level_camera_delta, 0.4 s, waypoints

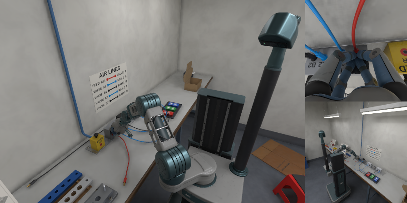R -274 758 957, -48 79 38, -88 -43 -21, 1, tips 0 -12 160, 16 0 159, 0 8 157, -11 0 158. Base. Camera 822, 0 47 88, 100 1 0

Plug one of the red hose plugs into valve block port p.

R493498503503499503499t500521488i469500482m500501500r511500494 B500500500
